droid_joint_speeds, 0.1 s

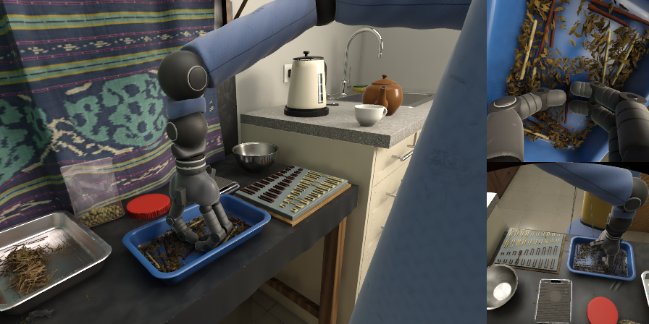R joints 101 4 -111 112 -67 2 -18, 564 154 5, 0 1 -100, -82 -58 -1, 4, tips 0 -14 158, 15 13 160, -15 13 160. Torso joints 566. Base. Camera 49 311 385, 83 -45 -34, -49 -87 -4

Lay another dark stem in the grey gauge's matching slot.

[0.00, 0.00, 0.00, 0.00, 0.00, 0.00, 0.00, 1.00, 0.000, 0.021, 0.000, 0.000, -0.026, 0.000, 0.000, -0.024, 0.001, 0.000, 0.000, 0.000, 0.00]
